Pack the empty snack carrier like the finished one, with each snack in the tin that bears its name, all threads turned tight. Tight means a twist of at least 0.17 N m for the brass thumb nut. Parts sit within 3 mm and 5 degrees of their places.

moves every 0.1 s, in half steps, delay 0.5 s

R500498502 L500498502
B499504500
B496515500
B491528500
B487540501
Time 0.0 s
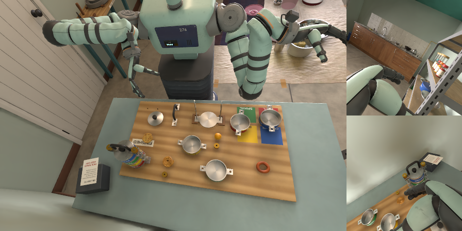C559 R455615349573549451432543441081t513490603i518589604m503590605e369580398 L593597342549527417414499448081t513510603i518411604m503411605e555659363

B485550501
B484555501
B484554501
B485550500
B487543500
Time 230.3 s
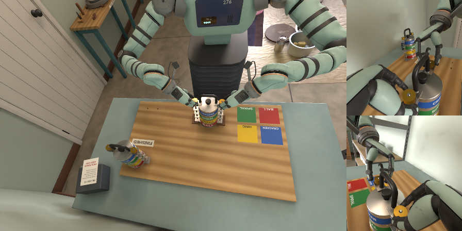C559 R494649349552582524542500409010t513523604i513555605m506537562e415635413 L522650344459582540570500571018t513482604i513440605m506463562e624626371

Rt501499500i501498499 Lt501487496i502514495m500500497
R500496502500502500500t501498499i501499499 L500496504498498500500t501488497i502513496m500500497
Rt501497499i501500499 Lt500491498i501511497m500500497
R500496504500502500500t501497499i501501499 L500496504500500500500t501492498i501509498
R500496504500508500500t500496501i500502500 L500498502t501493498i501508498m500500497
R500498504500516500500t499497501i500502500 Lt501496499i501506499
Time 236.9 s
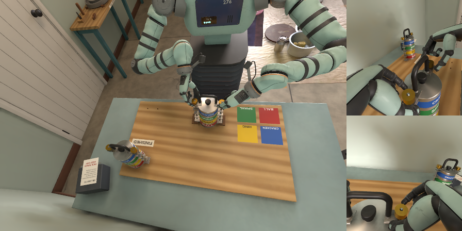C559 R494649349546582466440500420022t513516605i513564605m505537560e427647410 L522649343460582541571500570021t513484604i513437605m506464562e624626371

hold
hold
hold
R498496502 L498498502
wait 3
R496500500500464500500t500502500i500499500
R494500498502428500500t500506499i500495499m500500499 L498498500
R494496498500414500500t500501500i500498500m500500501
R496494496500412498500t500505499i500496500m500499500e454458523 L498496502500498500500t500499500i500502500
R498494494500414498500t500498500i500501500m500500501 L502496502500496500500t500496500i500503500
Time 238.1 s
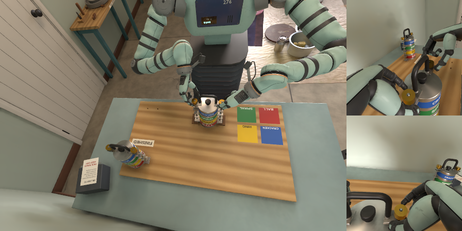C559 R494649349546582466440500420022t513516605i513563605m505537562e427647410 L522650343460582541571500570021t513484604i513437605m506464562e623626371

R500494494498422496500 L502498502500496500500t500499500i500501500
R502492496498454496500 Lt500495500i500503500
L502496502500502500500t499501500i499500500
hold
Rt500502500i500499500 L500496504t500498500i500501500
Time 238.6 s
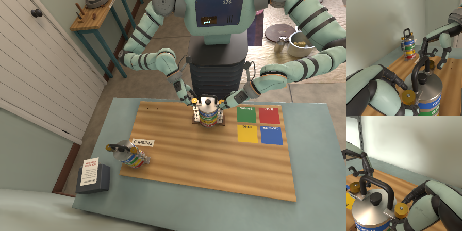C559 R493650350556583499495502400017t513519604i513561605m505537562e414636417 L522650343459582540571500571021t513484604i513438605m506464562e623626371

R500498502500502500500t500505500i500493500 L500498504500502500500t500495500i500504500
R500498502i500490500 L500498502t500495500
R500498502500502500500 L500498500500502500500t500499500i500501500
Rt500503500i500502500 Lt500494499i501505499m500500499
Rt500503500 Lt501488497i502511497m500500497
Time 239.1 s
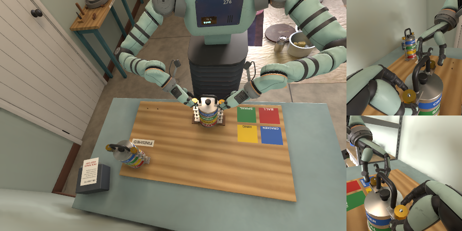C559 R494649349554582518532500405019t513518604i513562605m505537563e412632415 L522650343459582540570500571017t513482604i513440605m506464562e623626371

Rt500504500 Lt501484495i502515496
Lm500500497
Rt500504499i501494499m500500499 L500496502t502485496m500500497
Rt500508498i501488498m500500497 Lt502486496
Rt500505498i501492498 Lt502487497i502511497m500500497
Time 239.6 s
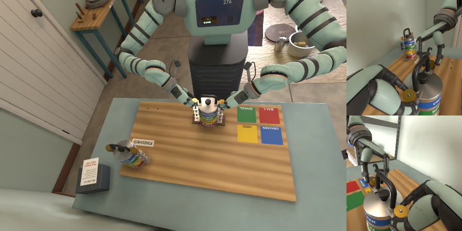C559 R494649349554582518530500405012t513522604i513557606m505537563e412632415 L522650343460582541571500570012t513478605i513443605m506464562e623626371

Rt500507498i500492498m500500497 Lt501491498i501508498
R500496504500506500500t500511497i501489497m500500497 Lt501492498i501506498m500500497
R498496504500514500500t500512496i501488497 Lt501494499i500505499
R498496504500520500500t501513496i502487497m500500497 Lt501496499i500503499m500499499
R498496504500524500500t502514496i502485496 Lm500499501
R498498506500530500500t502516494i502482494m500500497 Lt501497499i500503499
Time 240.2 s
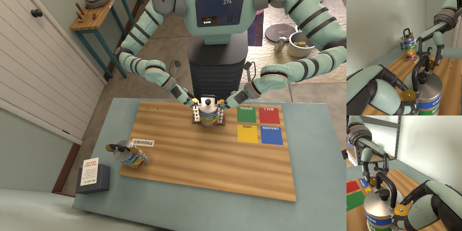C559 R493649349554582518530500405009t513525604i513557605m505537561e412632415 L522650343460582541571500570009t513476604i513445605m506463557e623626371

R500496506498532500500t503517494i502481494 Lm500500502
R500496504498520500500t503519493i502479492m500500498 Lt501494498i501507498
Rt505521491i503476490m500501498 Lt501490498i502510498m500500499
Rt505522491i503475490 Lt501489497i502512497
Lt501487496i502514496
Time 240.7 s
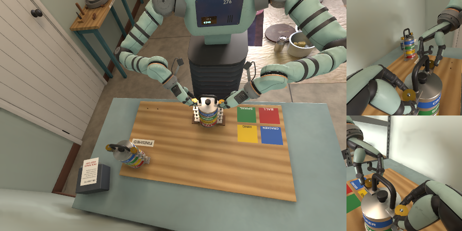C559 R494649349556582510516501401008t512526604i514557605m505537556e412632417 L522650343460582541571500570010t513476604i513444605m506463554e623626371

Rt505522491 Lt501489497i501511497m500500499
R496496502500506500500 Lt501491497i501510497m500500499
R496496502500512500500 Lt501492498i501509498
R496496504500514502500 Li501508498
R496496504500514502500 Lt500493498
hold
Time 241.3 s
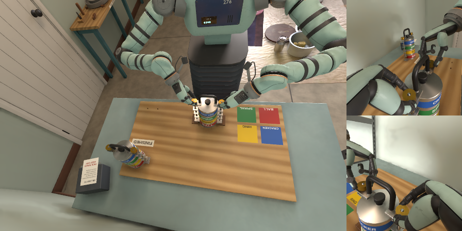C559 R494649349557582501501500400007t512528603i514556605m505538553e412634417 L522650343460582541571500570009t513475604i513445605m506463554e623626371

Lt500494499
hold
hold
Rt503512496i501487496 Li500507498
Rt499500500i500499500 Lt500495499i500506499
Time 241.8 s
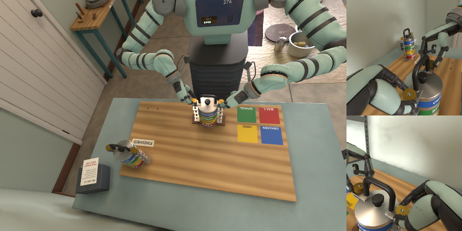C559 R494649349557582496492500400007t512528604i514555605m505538553e413635417 L522650343460582541571500570009t514475604i514444605m506463553e623626371

Rt500499500i500501500 Lt500496499i500505499
Rt500499500i500501500 Lt500497499i500504499m500500501
Rt500498500i500501500 Lt500498499i500503499m500500502
Rt500498500i500501500 Lt500499499i500502499m500500503
Rt500493500i499504499m500499503 Lt500497499i500503499m500501503
Ri499504499m500500505 Lt501493499i501506499
Rm500500505 Lt502488497i502511497m499500500
Ri500499500m500500505 Lt502485496i503515496m500499498
Rm500499504 Lt502487496i502513496m500500498
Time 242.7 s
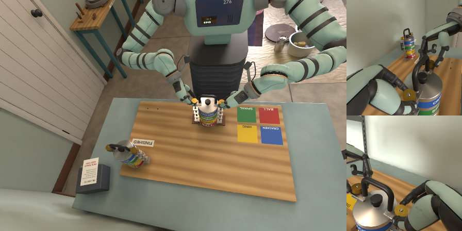C559 R493649349557582495491500400011t512525604i514559606m505538553e413635417 L522650343460582541571500570011t513477604i513444605m506463554e623626371

Rm500499504 Lt501488497m500500498
Lt501489497i500511497m500499498
Lt501490497i501510497m500499498
Lt501491498i501508498
R500500500500480500500 Lt501494499i501506499
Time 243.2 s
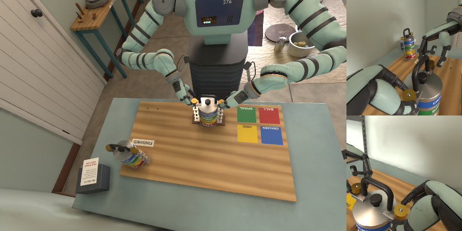C559 R493649349557582495491500400020t512518604i513563605m505537558e412635417 L522650343460582541571500570009t513476604i514445605m505463556e623626371

R498502494502440500500e492482494 Li500505499
R496500490500416498500 Lt501495499i500505499m500500501
R500496490500408496500e521486458 Lt501497499i500504499m500501502
R502494494498430498500 Lt501498499i501502499m500501503
R504492498498468498500 Lm500501503
Lm500500503
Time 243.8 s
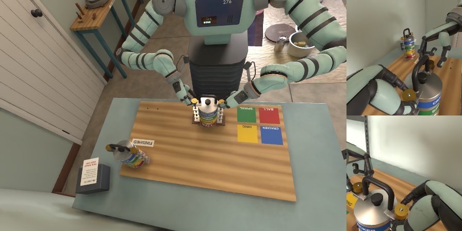C559 R493649349557582499498500400018t512518604i513561605m505536562e412634417 L522650343460582541571500570010t513476604i513445605m506462553e623626371

Lt500493499i500505499
R498498504 Lt501489497i501511497
Lt502484496i502515496m500500498
Lt502485496
Lt502487496i502513496
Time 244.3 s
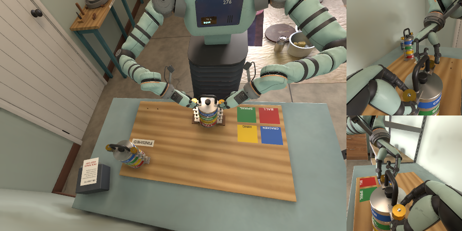C559 R493650348547582533558500418018t512518604i513561605m505536562e415630410 L522650343460582541571500570011t513477604i513444605m506463555e623626371

R502498500 Lt501489497i501511497m500500498
Rt501504500i500495500 Lt501492498i501508498
Rt501509500i500491500 Lt501494498i500506498m500499498
Rt501503500i500497500 Lt501495499i500505499m500499499
Rt500499500 Lt501496499i500504499m500500501
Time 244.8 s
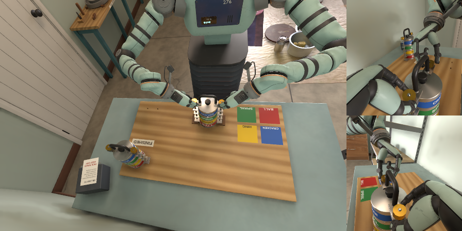C559 R493650348547582533558500418018t512518604i513561605m505536562e415630410 L522650343460582541571500570009t513476604i513445605m506463555e623626371

Rt500502500i500496499 Lt501494499i501505499
Rt501509498i501489497m500500498
Rt501515496i502484495m500500497
Rt501514496i502485495 Lt501495499
Rt501514496i502485495m500500497 Li500505499
Lt500496499i500504499m500500501
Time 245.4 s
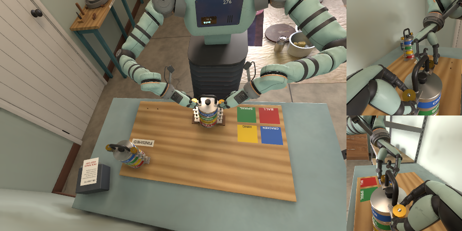C559 R493650348547582533557500418013t513521604i513557605m505536562e415631409 L522650343460582541571500570010t513477604i513444605m506463554e623626371

Rm500500497
R498496502498506502500t502521493i504479492 Lt500497499
R498496504498516500500t502524491i504476490m500500497 Lm500500501
R498496506500522500500t502525491 Lt501496499
R500496506500526500500i501475489m500500498 Lt501493499i501506499
R500496504500522500500t503523491m500501498 Lt501491498i501508498m500500499
Lt501491498i501509498m500500498
R500496502500504500500 Lt501493498i501508498
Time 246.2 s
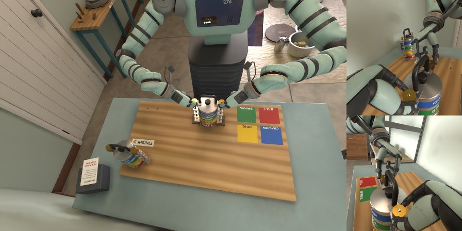C559 R493650348547582532556500417009t513524604i514554605m505537557e415630410 L522650343460582541571500570010t513477604i513444605m506463555e623626371

Lt501495499i501506498m500499498
Rt506523491m500500499 Lt501496499i501505499m500499500
Lt501497499i500504499m500500501
R498498502498506500500 Lt501494499i501506499
R498498502498518500500
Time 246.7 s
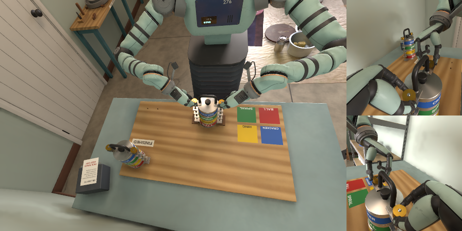C559 R493650348552582523540500408008t511525604i513554605m505537554e412630413 L522650343460582541571500570009t513476604i513444605m506463555e623626371

R498496504500518500500 Lt501493499i501508498m500500499
R498496504500510500500 Lt500494499i500507498
Lt500496499i500505499
Rt507523491 Lt500497499i500504499m500500501
Lt500498499i500502499m500500503
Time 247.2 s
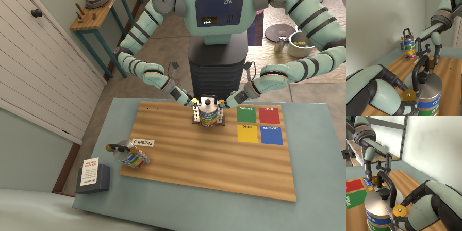C559 R493650348553582520536500407008t511525604i513554605m505537552e412630414 L522650343460582541571500570010t513476604i513444605m506463555e623626371

R498498502500508500500 Lt500499500i500502500m500500504
R498498504500520500500 Lt500498500
R498498504500530500500 Lt501494499i501506499
R498498504500536500500 Lt501493498i501508498m500500499
R498496504500528500500 Lt501495499i501506499
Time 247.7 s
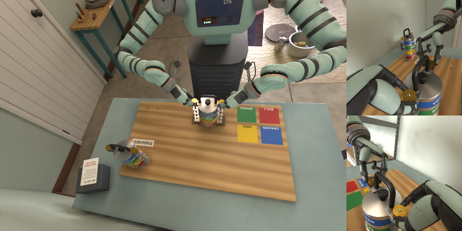C559 R493649348555582517530500404008t511525604i513554605m505537552e411630415 L522650343460582541571500570010t513476604i513444605m506463554e623626371

R500496504500514500500 Lt500497499i500504499
Lt500499500i500503499
Li500502499m500500501
Lt500499500m500500502
R498498502498508500500 Lm500500503
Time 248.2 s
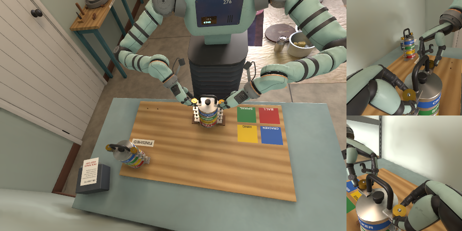C559 R493650348557582504507500400008t511525604i513554605m505537552e411631417 L522650343460582541571500570010t513476604i513444605m506463557e623626371

R498498504500524500500t507524490i504475489 Lt500495499i501505499m500500502
R500498506500536500500 Lt500493498i501507498m500500499
R502498506500542500500 Li501508498m500500497
R500496506500534500500
R500496504500518500500t508523491 Lt501492498i501509498m500500497
Lt501490498i501510498
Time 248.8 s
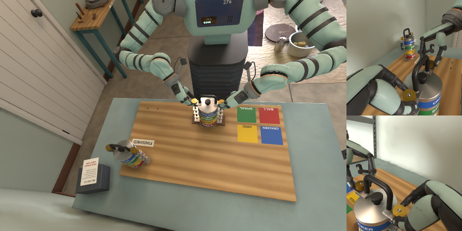C559 R493650348557582501501500400009t511525604i513554605m505537552e411632417 L522650343460582541571500570011t513477605i513444605m506463558e623626371

Li501511497m500500498
Li501510497m500499498
R500498502498506500500 Lt501494498i501507498
R500498502498518500500 Lt501496499i501504499
R502496504500520500500t509523491 Lt501497499i501503499m500501502
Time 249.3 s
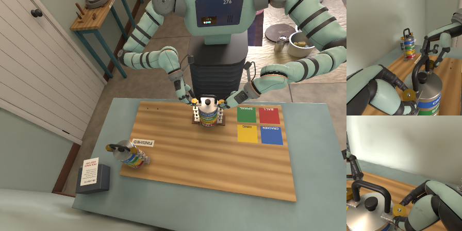C559 R493650349555582485473500404008t511525604i515554605m505537552e414636416 L522650343460582541571500570010t513476604i513444605m506463556e623626371

R500496502 Lt501497500
Lt501496499i501505499m499501503
Lt501492498i501508498m500500501
Li501509498m500499499
R500496502500506500500
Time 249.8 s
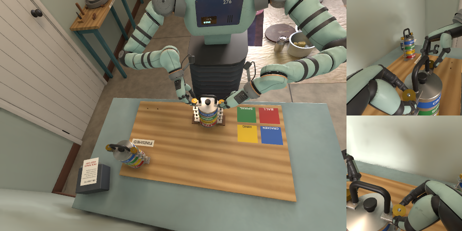C559 R493650349554582481467500406008t512525604i515554605m505537552e415637415 L522650343460582541571500570010t513476604i513444605m506462553e623626371

R500496502500514500500 Lt501492498m500500498
R502496504498518500500t510524490 Li501508498m500500498
R502496504498522500500 Lt501493498i501507498
R502496502500518500500
Lt501494499
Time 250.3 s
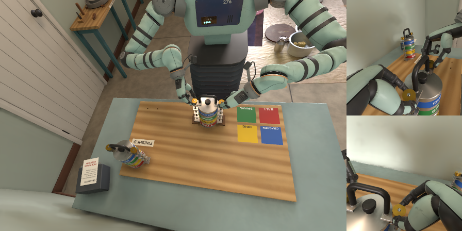C559 R493650349553582479463500407008t512525604i515554605m505537552e416638415 L522650343460582541571500570010t513476604i513444605m506463555e623626371

R500496502500504500500 Lt501493498i501508498
Lt501491498i501509498
hold
R500496502500506500500
R502496502500514500500 Lt502492498i501508498
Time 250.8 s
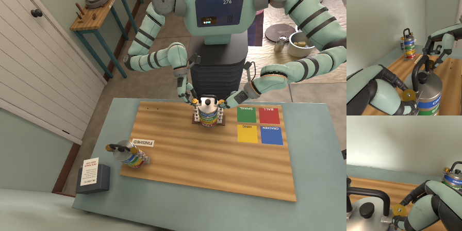C559 R493650349550582471449500414008t512525604i515554605m505537552e420640412 L522650343460582541571500570010t513476604i513444605m506462553e623626371

R502496504500522500500 Lt501494499i500506499
R502496504498528500500e540530485 Lt501495499i500505499m500500501
R502496504498522500500 Lt501496499i500504499m500500502
R502496502500510500500e524518496 Lt501497499i501503499m500500503
Re512508500 Lt501498499m500501503
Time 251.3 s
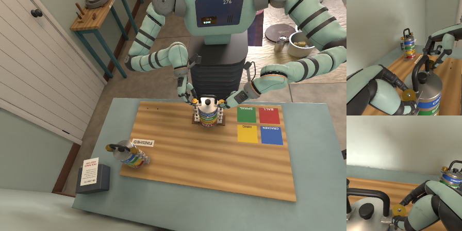C559 R493650349549582469446500416008t512525604i515554605m505537552e421641412 L522650343460582541571500570010t513476604i513445605m506462553e623626371

Rt511524490 Lt501498500i501502500m500501503
Lt501495499i500506499
Rt506512496i501486495 Lt501490498i501510498
Rt499500500i500499500 Lt501489497i501511497m500499498
Rt499499500i500501500 Lt501492498i501508498m500500498
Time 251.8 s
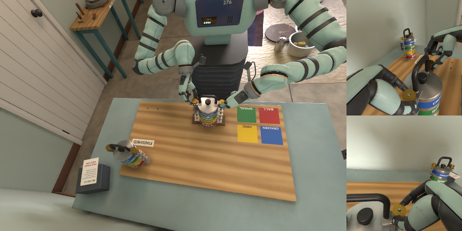C559 R493650349543582462434500425008t512525604i515554605m505537552e428647409 L522650343460582541571500570011t513476604i513444605m506463555e623626371

Rt500499500i500502500 Lt502495499i501505499m500500498
Rt501499500i500502500 Lt501496499i500504499m500500499
Rt501498500i500502500 Lt501498499i500503499m500500501
Rt501495500i499505500m500499504 Lt500498500i500502500
Rt501495500i499503500m500500505 Lt500498500m500500503
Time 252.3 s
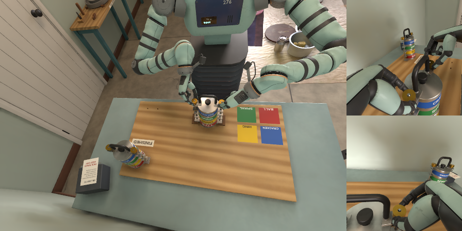C559 R493650349543582462434500425011t512523604i515555606m505537552e428647410 L522650343460582541571500570009t513476604i513445605m506463556e623626371

Ri499502500m500500505 Lt501496499i501504499
Rt500499501i499501500m500500505 Lt501497499i501503499
Rm500500505 Li500502499
Lt500498500
Rm500500502 Lt500494499i500506499
Lt501490498i501510498m500500499
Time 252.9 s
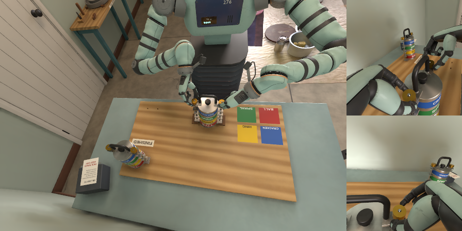C559 R493650349543582461433500425018t512518604i514560606m505537556e428647410 L522650343460582541571500570011t513477605i513444606m506463557e623626371

Li501510497m500500497
R498498502502482500500 Lt501493498i501507498
R496500500502446502500 Lt501495499i501505499
R494498498502420500500 Lt501497499i501503499
R494496496500410500500 Lm500500501
R496494494500410498500 Lt500498500i500502500m500500502
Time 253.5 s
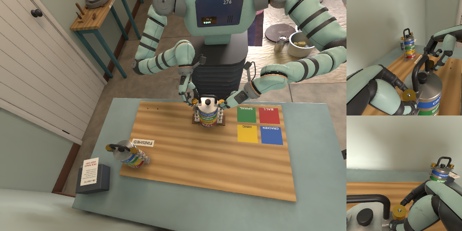C559 R493650349543582462433500425019t512517605i513561606m505537562e428647410 L522650343460582541571500570009t513476604i513445605m506463557e623626371

R498494492500412498500 Lt500495499i500504499
R500494492500414498500e500472478 Lt501491498i501508498
R502494492500412498500e523488460 Lm500499498
R504494494498432496500e527496459 Lt501493499i501506499
R502494500498468496500 Lt501494499
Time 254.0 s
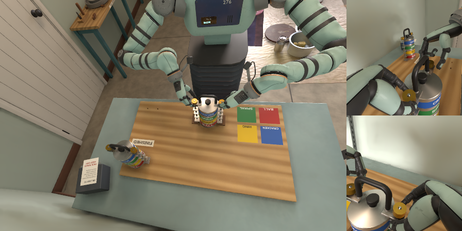C559 R493650349555583495489501401019t512517605i513561606m505537562e414636416 L522650343460582541571500570010t513477604i513445605m506463555e623626371

Li500505499
R500496504 Lt500496499i500504499m500501501
Lt500497499i500503499
Li500502499m499501503
Lt500498500i500501500
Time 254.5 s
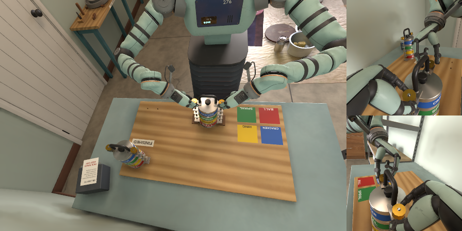C559 R493650348547582533556500417019t512518605i513561606m505537562e414629410 L522650343460582541571500570010t513477605i513445605m506462555e623626371

Li500502500m500500503
R502496500500502500500 Lt501494499i501506499m500500501
Rt500507500i499494500 Li501505499
Lt501495499m500500499
Rt500507500i500493500 Lt500496499i500503499
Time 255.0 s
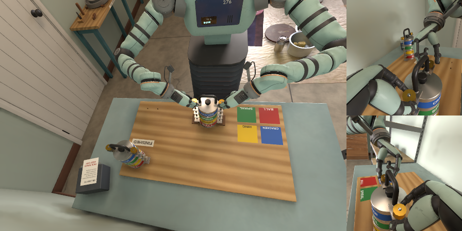C559 R493650348547582533557500418019t512518605i513561606m505537562e414629410 L522650343460582541571500570010t513477604i513444605m505464557e623626371

Rt500502499i500497499 Lt500497499m500500501
Rt501508498i502491498 Li500502500
Rt501514496i502486496m500500497 Lt500498500m500500502
Rt502517494i503483494 Lt500497500
R500496502500502500500 Lt500498500
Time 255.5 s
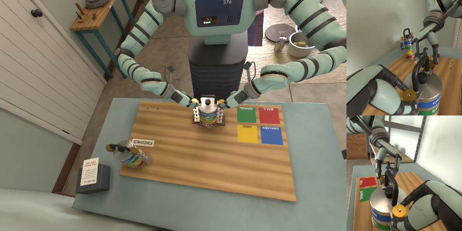C559 R493649348547582533557500418012t512522605i512557606m506537562e414629409 L522650343460582541571500570010t513477605i513444605m505464557e623626371

Rt501515496i502485496m500500497 Lm500500501
Rt500510498i501490498 Li500502499
Rt500508498i501492498m500500497 Lm500500501
R500498502500504500500t501512497i502488497m500500497
R500498502500512500500t501513496i502487496 Li500501500m500500501
R500498504500520502500t501514496m500500498
R500498506500528502500m500501498
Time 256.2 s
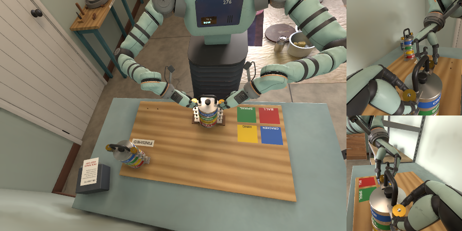C559 R493650348548582532556500417010t513523604i512555605m506537558e414629410 L522650343460582541571500570011t513477605i513444606m505464560e623626371

R498496506500534500500i502487496
R498496506500538500500i502486496
R498496504498532500500t504514496i502485495
Rt505515496
R500498502500504500500t506516495i503484494
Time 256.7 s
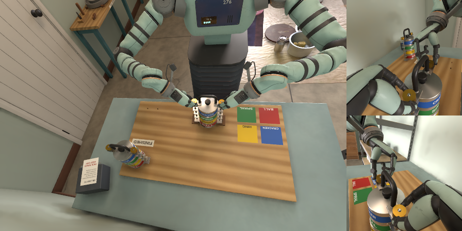C559 R493650348550582527546501411010t512524604i513555605m506537554e413628411 L522650343460582541571500570011t513477605i513443606m506464561e623626371

Rt506519494i503481493
Rt506521493i503479492
R500496502500510500500t507527489i505474488
R500498504500526500500t507529488i505473487
R500498508500538500500
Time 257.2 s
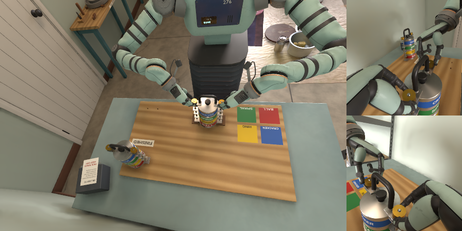C559 R493649348555582513523500403009t510524604i513555605m506538553e410628415 L522650343460582541571500570011t513477605i513443606m506464561e623626371

R500498508500546500500i505473487e510524504
R502498504498538500500e512524500
R502498502498520500500t511527489
R500498502
hold
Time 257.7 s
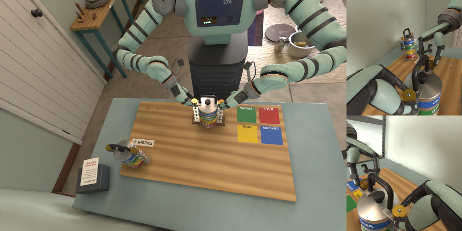C559 R493650348557582506510501400008t509525604i513554605m506538553e410628416 L522650343460582541571500570011t513477605i513443606m506464561e623626371

Rt513526489i503473487
R500498502500504500500
R500498502500512500500
R500496504498520500500
R502496504498522500500t513526489i503474488
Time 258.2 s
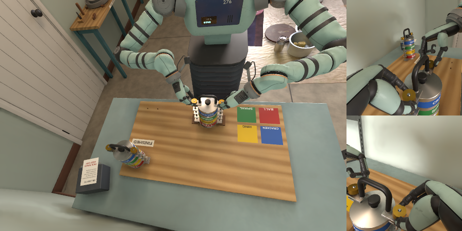C559 R493649349556582494488500401008t507526603i515554605m506538553e411631416 L522650343460582541571500570010t513477605i513443606m506464561e623626371

R502498502498518500500
hold
R500496502500504500500
Rt513525489i503475489
hold
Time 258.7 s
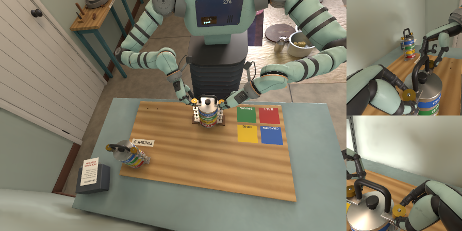C559 R493649349556582488479500402008t509526604i514554605m506538553e412632416 L522650343460582541571500570010t513477605i513443606m506464561e623626371

R502498502500508500500
R502498504500520500500t514525489
R502498504500528500500
R504498504500534500500t513527489i503474488
R502496502498528500500
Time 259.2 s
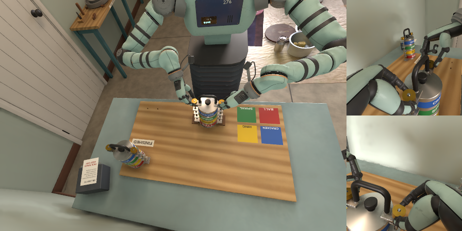C559 R493650349555582485473500404008t510525604i514554605m506538553e413634415 L522650343460582541571500570010t513477605i513443606m506464561e623626371

R502496502498514500500
hold
hold
R500496502500512500500t513526489i503475489
R502496502500524500500
